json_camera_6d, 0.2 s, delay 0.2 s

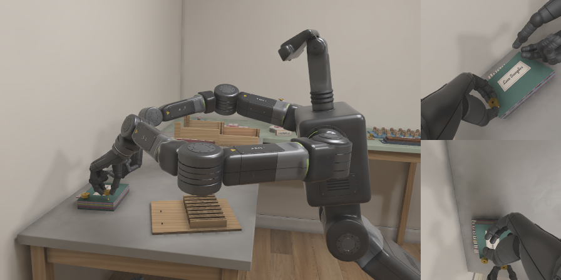R -331 94 1246, -68 43 -59, 18 88 43, 13, tips 15 33 124, 23 61 125, 6 61 125, -10 40 66, -21 39 60. L -302 148 1118, -3 97 23, 97 9 -22, 14, tips 15 -34 124, 24 -64 125, 6 -62 125, -11 -42 56, -22 -42 51. Base. Camera 477, 4 -97 -23
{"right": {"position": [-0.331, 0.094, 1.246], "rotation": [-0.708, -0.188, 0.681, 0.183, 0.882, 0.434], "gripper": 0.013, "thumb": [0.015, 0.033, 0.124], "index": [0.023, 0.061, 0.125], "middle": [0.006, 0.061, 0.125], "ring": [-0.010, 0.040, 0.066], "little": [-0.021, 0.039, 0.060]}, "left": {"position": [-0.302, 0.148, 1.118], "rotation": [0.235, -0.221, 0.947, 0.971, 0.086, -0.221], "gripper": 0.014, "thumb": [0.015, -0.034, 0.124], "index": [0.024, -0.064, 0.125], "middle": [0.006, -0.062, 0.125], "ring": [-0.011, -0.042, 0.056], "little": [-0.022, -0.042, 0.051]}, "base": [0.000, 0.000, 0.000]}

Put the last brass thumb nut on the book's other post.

{"right": {"position": [-0.331, 0.094, 1.246], "rotation": [-0.708, -0.188, 0.681, 0.183, 0.882, 0.434], "gripper": 0.014, "thumb": [0.015, 0.032, 0.124], "index": [0.023, 0.061, 0.125], "middle": [0.006, 0.061, 0.125], "ring": [-0.010, 0.040, 0.065], "little": [-0.021, 0.039, 0.059]}, "left": {"position": [-0.301, 0.156, 1.118], "rotation": [0.235, -0.221, 0.947, 0.971, 0.086, -0.222], "gripper": 0.000, "thumb": [0.017, -0.053, 0.117], "index": [0.021, -0.052, 0.121], "middle": [0.006, -0.054, 0.122], "ring": [-0.011, -0.043, 0.056], "little": [-0.021, -0.041, 0.051]}, "base": [0.000, 0.000, 0.000]}
